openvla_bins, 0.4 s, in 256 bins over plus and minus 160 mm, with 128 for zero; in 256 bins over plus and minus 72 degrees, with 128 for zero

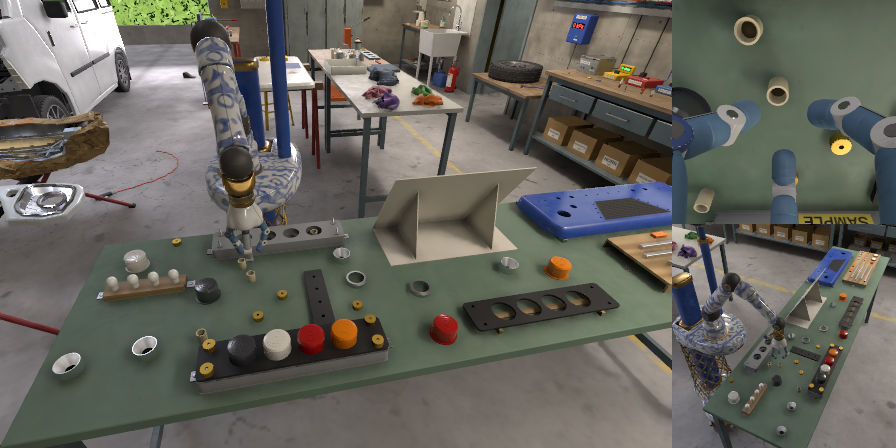R -228 71 949, -2 83 56, 95 19 -25, 36, tips 0 -26 147, 23 13 147, -22 13 147. Base. Camera 700, 1 -82 -57

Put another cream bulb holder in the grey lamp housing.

124 136 127 128 128 128 65 128 128 128 128 128 128 128 128 128 128 128 128
